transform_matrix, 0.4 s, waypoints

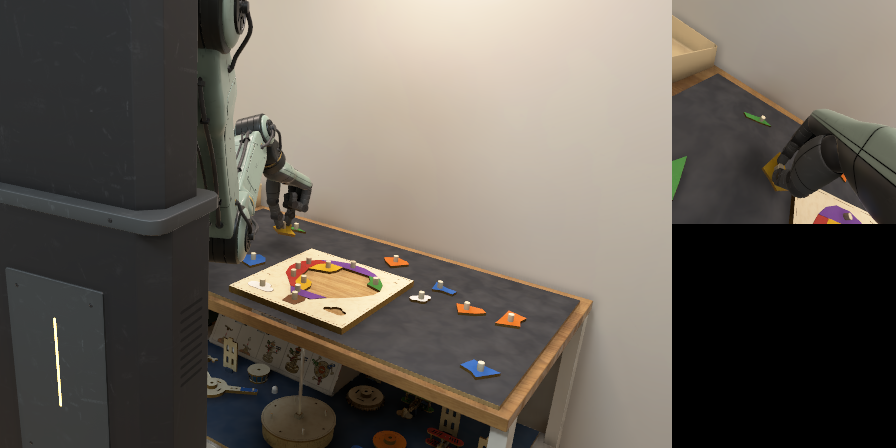R 678 133 84, 1 1 -100, 94 -35 1, 0, tips 19 42 148, 22 69 150, 9 54 78, -13 50 69. Base. Camera -655 -477 579, 89 32 -32, 36 -93 8
matrix: 0.349 0.937 0.014 0.678 0.937 -0.349 0.012 0.133 0.016 0.009 -1.000 0.084; gripper: 0.000; thumb: 0.019 0.042 0.148; index: 0.022 0.069 0.150; middle: 0.009 0.054 0.078; ring: -0.013 0.050 0.069
base: 0.000 0.000 0.000

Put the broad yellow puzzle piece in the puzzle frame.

matrix: 0.723 0.690 -0.001 0.599 0.690 -0.723 0.000 0.044 -0.001 -0.001 -1.000 0.083; thumb: 0.021 0.047 0.147; index: 0.022 0.063 0.148; middle: 0.008 0.053 0.078; ring: -0.013 0.051 0.069
